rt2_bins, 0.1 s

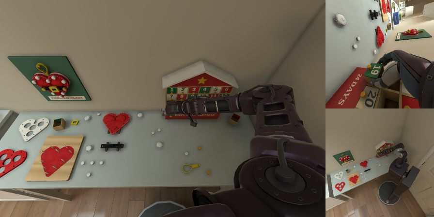R 525 -281 899, 53 -24 -81, 41 91 0, 41, tips 13 13 104, 20 67 105, 5 66 105, -9 35 47, -18 35 43. Base. Head -26 52. Camera 119 -36 1523, 56 -27 -79, -44 -90 0

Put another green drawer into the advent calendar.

0 129 127 128 128 128 128 173 128 128 128 128 128 128 128 128 128 128 128 128 128 128 128 128 128 128 128 128
